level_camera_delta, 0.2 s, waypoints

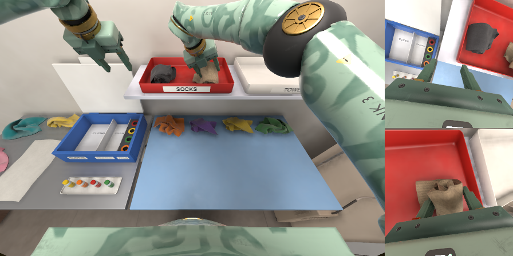R 69 255 522, 43 82 38, 90 -43 -10, 64. L -237 187 412, 1 91 43, 100 -4 5, 60. Base. Head 0 50. Camera 1474, 0 77 64, 100 0 0

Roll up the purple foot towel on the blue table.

R491465487502499514500 L501499499
